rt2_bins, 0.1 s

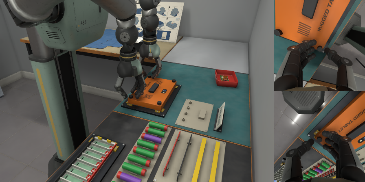R 356 -103 55, 2 3 -100, 65 76 3, 30, tips 0 -24 145, 23 16 145, 0 24 147, -23 16 146. L 357 97 55, 1 1 -100, -94 -33 -2, 27, tips 0 24 145, 23 -17 146, 0 -22 147, -23 -17 146. Base. Camera 668 -723 467, -36 79 -50, 91 41 -1

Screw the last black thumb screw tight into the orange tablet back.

0 128 128 128 128 128 148 201 128 128 128 128 128 128 128 127 128 128 128 128 128 128 128 128 128 148 205 128 128 128 128 127 128 128 128 128 128 127 128 128 128 128
